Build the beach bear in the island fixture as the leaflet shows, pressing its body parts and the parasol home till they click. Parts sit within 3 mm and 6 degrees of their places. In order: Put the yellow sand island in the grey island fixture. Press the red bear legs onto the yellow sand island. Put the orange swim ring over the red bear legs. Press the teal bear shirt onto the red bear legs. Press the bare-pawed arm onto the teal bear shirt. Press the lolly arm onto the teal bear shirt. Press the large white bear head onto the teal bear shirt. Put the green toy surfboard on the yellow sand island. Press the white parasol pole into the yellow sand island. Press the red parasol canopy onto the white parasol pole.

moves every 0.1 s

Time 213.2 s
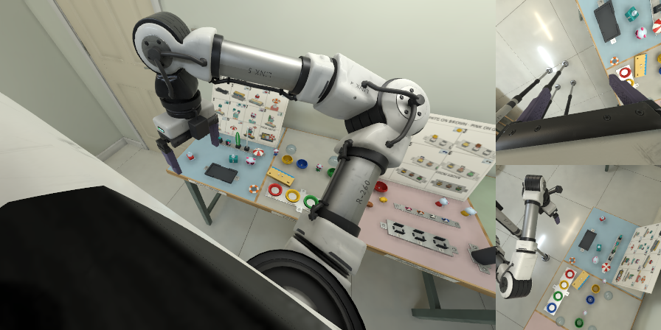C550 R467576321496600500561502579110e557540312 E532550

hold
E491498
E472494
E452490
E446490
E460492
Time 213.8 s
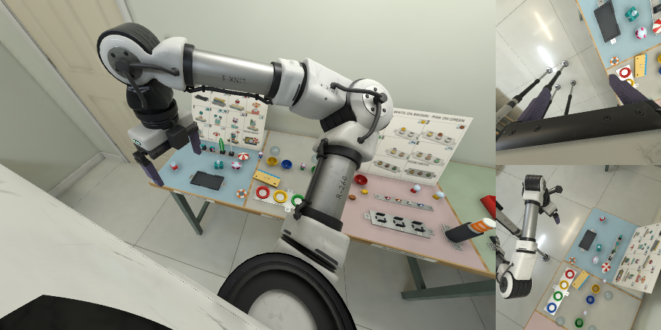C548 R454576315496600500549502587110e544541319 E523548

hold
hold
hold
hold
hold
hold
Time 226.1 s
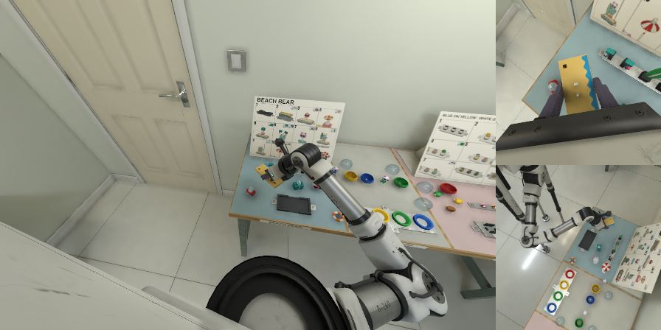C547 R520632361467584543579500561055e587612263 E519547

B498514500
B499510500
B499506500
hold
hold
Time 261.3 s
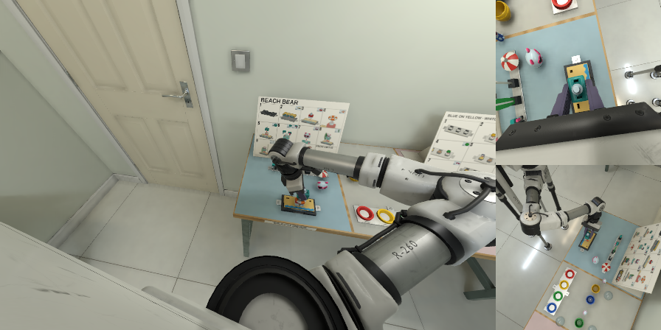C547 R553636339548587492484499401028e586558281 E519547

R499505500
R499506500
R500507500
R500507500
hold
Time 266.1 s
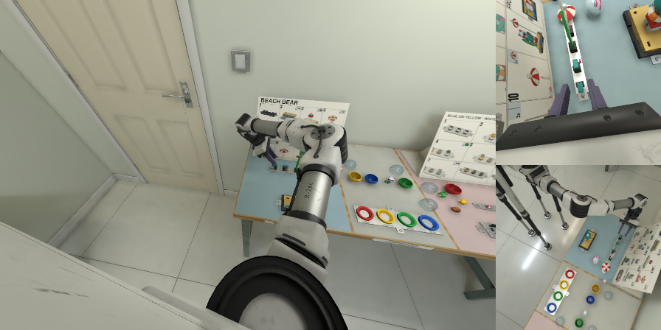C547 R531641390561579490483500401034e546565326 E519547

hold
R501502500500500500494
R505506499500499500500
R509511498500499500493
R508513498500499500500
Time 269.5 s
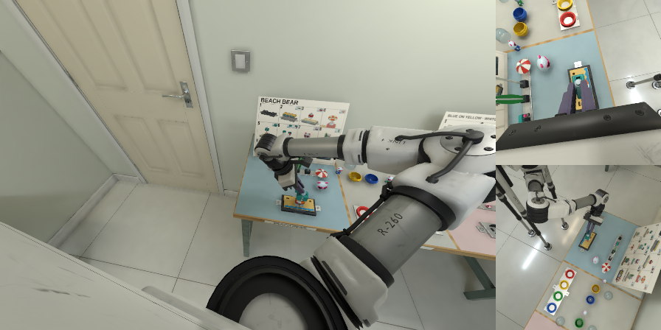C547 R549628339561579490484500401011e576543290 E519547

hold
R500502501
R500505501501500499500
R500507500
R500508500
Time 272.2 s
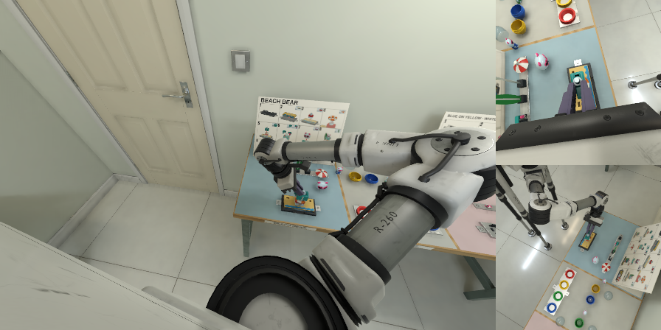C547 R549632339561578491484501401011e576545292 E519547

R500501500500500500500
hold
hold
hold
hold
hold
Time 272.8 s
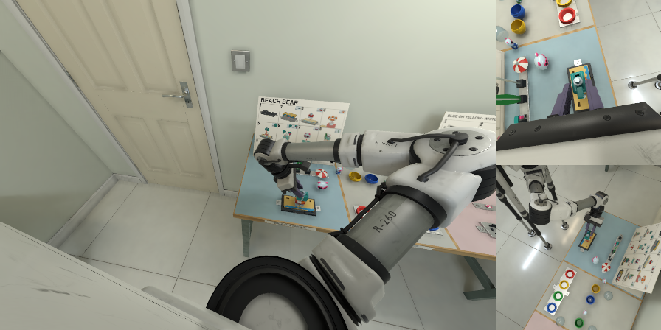C547 R549632339562578491484501401027e576546292 E519547

R495491503
R491483510500500500503
R489487528500500501500
R490499544500500503500
R492509555500500503500
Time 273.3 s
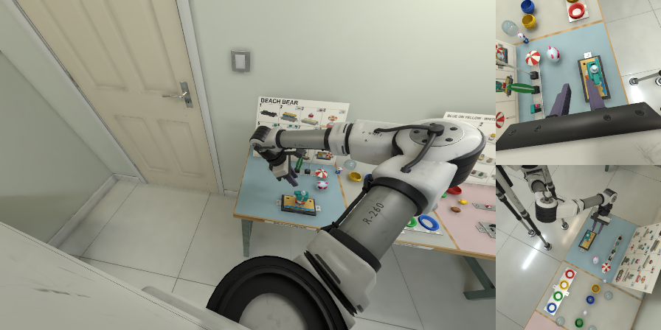C547 R545628352560580491484501401030e572546298 E519547

R493512558500500503500
R493512559501499503500
R494512559501499504504
R494513558501499504500
R495515553
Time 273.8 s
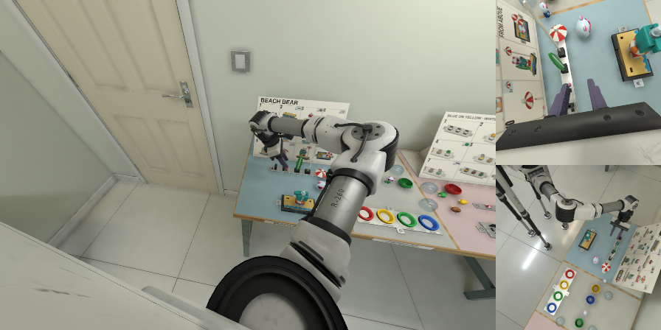C547 R541634381555583491484499401034e560557314 E519547

R498518536501499502500
R502519518
R504513506
hold
hold
R500500500
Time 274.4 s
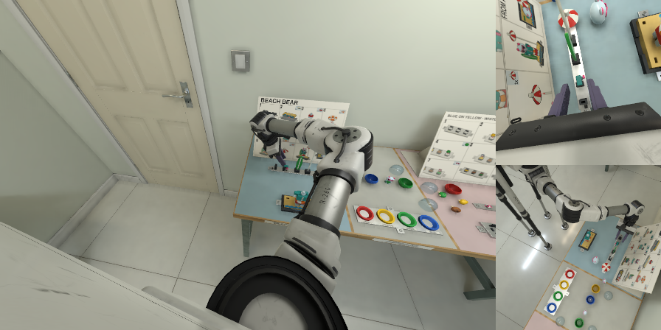C547 R542640388554584492485500401034e556563320 E519547

R501501500500500500494
R506507499500501500500
R511512498500501500493
R511515498500501500500
R506513499
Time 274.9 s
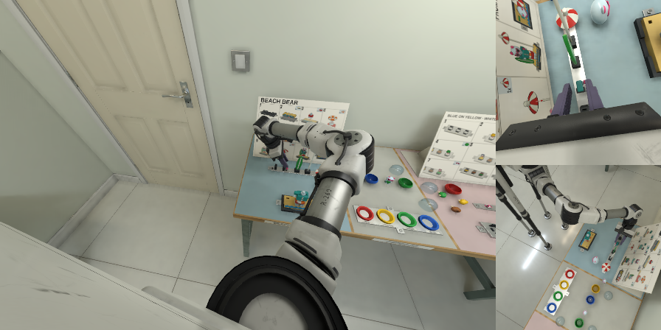C547 R545645388554584491484500401027e557565319 E519547

R502508499
hold
hold
R500500500500500500473
hold
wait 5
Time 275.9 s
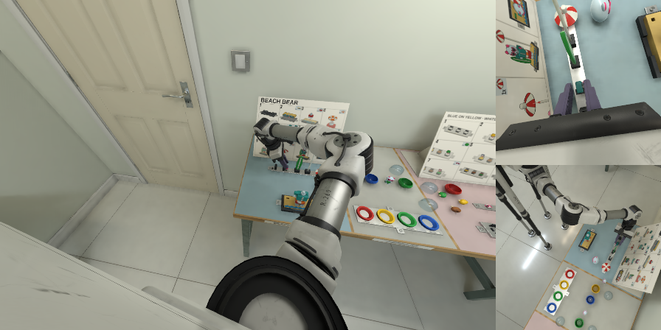C547 R546646388554584491484500401022e557566319 E519547

hold
hold
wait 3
R500489500
R501478499
R502466493
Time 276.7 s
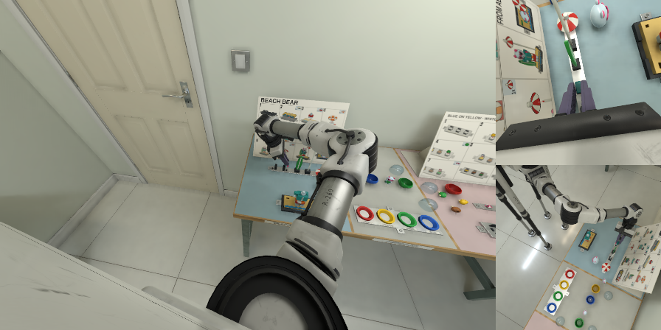C547 R546641387554584491484500401011e558564318 E519547

R504463484
R507469468
R511481454
R513489446
R512492445500501500500
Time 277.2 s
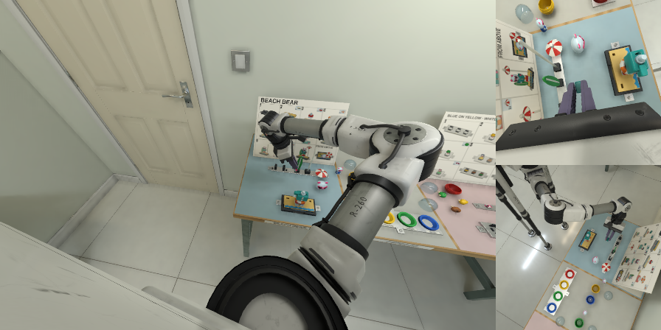C547 R550629368554584492484501401011e568551305 E519547

R512492445e526484459
R512492445500500500500
R512492446e525494456
R511494450e524503458
R508502463e518507470
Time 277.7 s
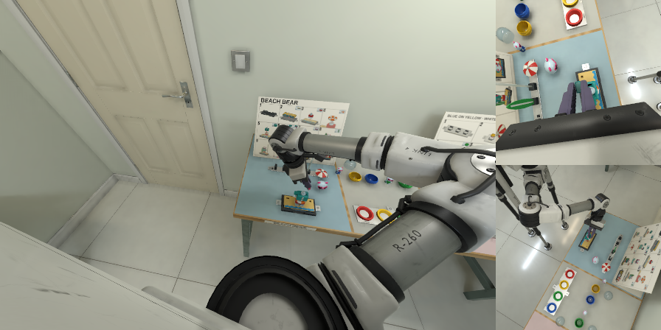C547 R556625341554584493484501401011e581546283 E519547

R505509479
R502509491
hold
hold
hold
R500503501
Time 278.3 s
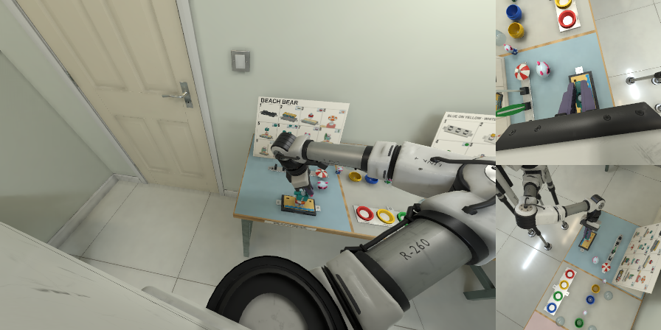C547 R557628338554584492484501401011e583548279 E519547

R501506501
R501508500
R500508500
R500508500
R500507500
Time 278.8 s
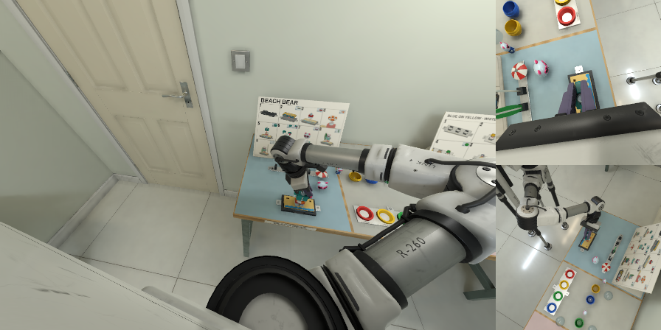C547 R557632338554584492484501401011e584550280 E519547

R500505500
hold
hold
R500505500
R500508500
R501510500
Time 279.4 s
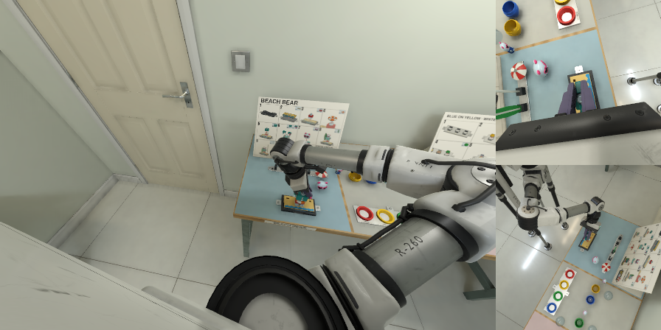C547 R558632338555583492484501401011e584550281 E519547

R501513500
R501512500500500501500
hold
R500505500
R500498500
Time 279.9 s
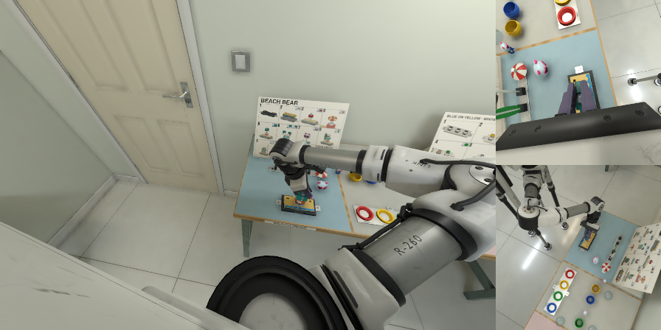C547 R557632338555583492484501401011e583550282 E519547

R500497500
R500496500
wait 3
R500500500
hold
R501500500
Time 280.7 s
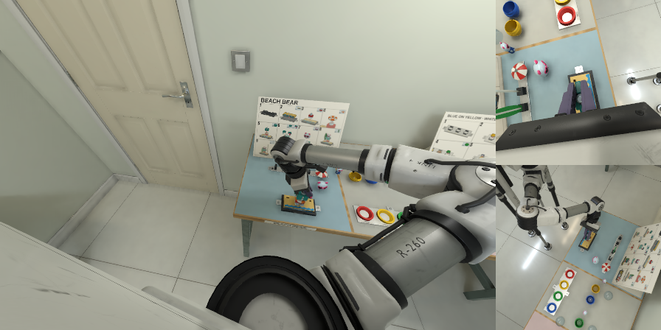C547 R557632338554584492484501401011e584549280 E519547

hold
R500501500
R499502500500500499500
R499502500
R499502500501500499500
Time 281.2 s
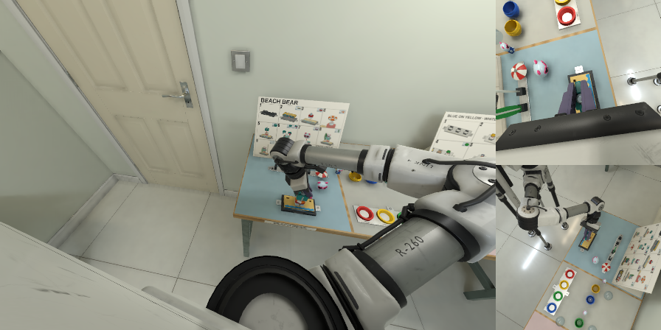C547 R557632338555583492484501401011e583550281 E519547

hold
hold
R500500500500500500500
hold
R500500500500500500516
hold
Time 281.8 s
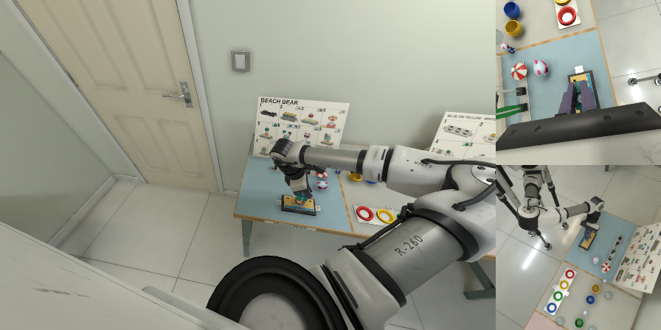C547 R557632338555583493484502401011e583550281 E519547

hold
hold
hold
hold
R502491502500498500500
R505484505500494500508
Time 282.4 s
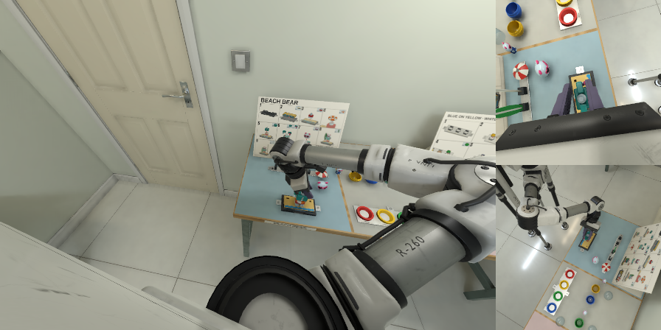C547 R558630338555583494486502401027e583549280 E519547

R510487509500489500500
R515498514500484500514
R518506517500481501500e511515484
R518509517500480501511e513522483
R517510517500480501500e511517483
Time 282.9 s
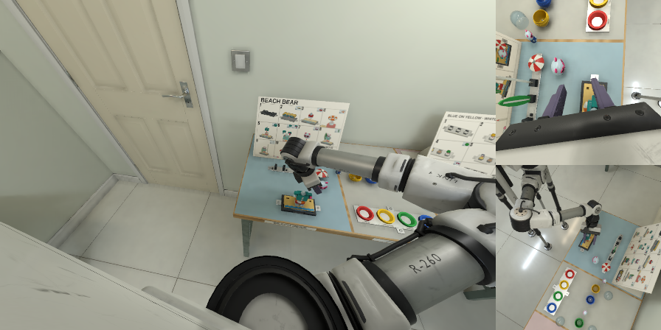C547 R566630346554583509515501401048e587551273 E519547

R517510517500480500507
R517510517500480500500
R518510517500480500506
R517510517500480500500
R517510516500481500506
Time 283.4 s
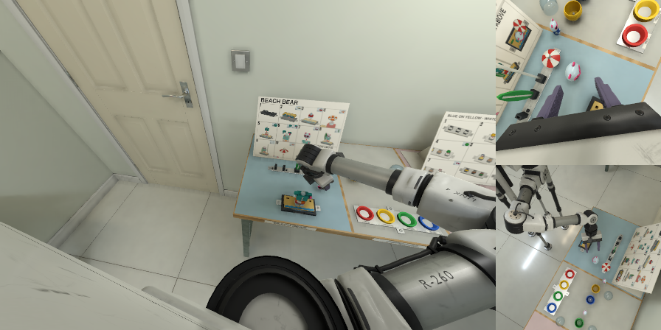C547 R574636354548584527549500413066e590555266 E519547

R516511516500481500500
R516513516500482501500
R513516513500486501500
R510518509501492500500
R504512505501497500500
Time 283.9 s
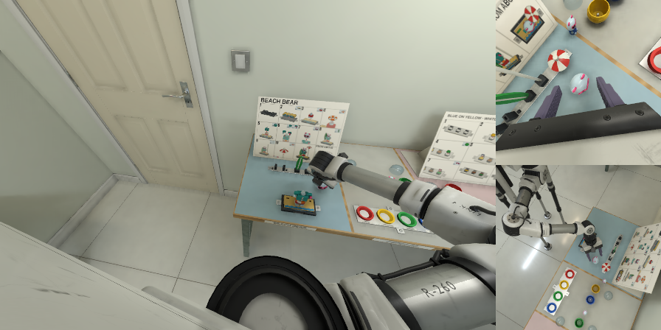C547 R581643361540584537568500426067e592559262 E519547

hold
R500500500
hold
R500501500500500500497
R502507502
R503513503
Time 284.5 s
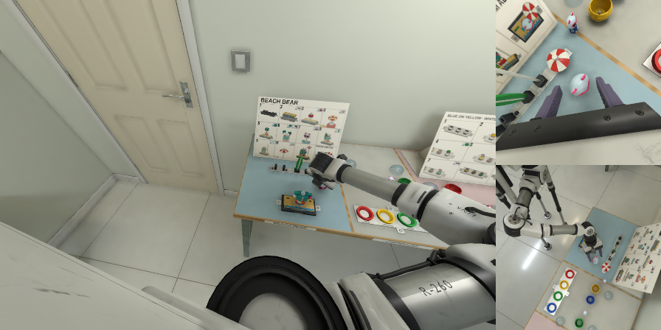C547 R582645361540584537568500426064e592561262 E519547

R504519504500499500497e501510505
R504520504e501510505
R503517503
R502511502
R500506501
